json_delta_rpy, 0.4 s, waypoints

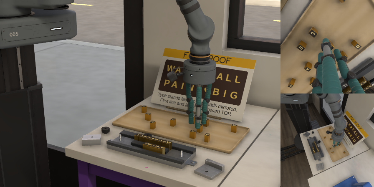R 411 457 39, 0 0 -100, 95 31 0, 31. Camera 1333 -431 587, -77 55 -34, 58 81 -1

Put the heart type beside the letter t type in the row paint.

{"arm": {"position": {"x": 0.0, "y": 0.5, "z": -9.5}, "rotation": {"roll": 0.1, "pitch": -0.1, "yaw": 0.0}, "grip": 0.13}}
